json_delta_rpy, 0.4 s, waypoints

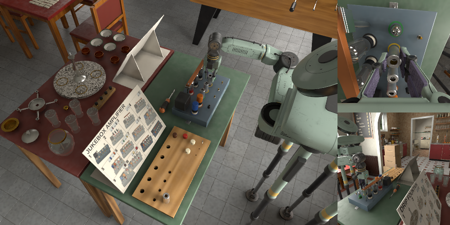R 615 -285 96, 0 0 -100, -100 -7 0, 26. Base. Camera 303 780 1189, 29 -53 -79, -89 -46 -2

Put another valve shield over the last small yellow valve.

{"arm": {"position": {"x": -0.7, "y": -0.1, "z": -3.3}, "rotation": {"roll": 0.0, "pitch": 0.0, "yaw": -17.5}, "grip": 0.12}, "base": {"forward": 0.1, "left": 0.0, "turn_left": 0.0}}
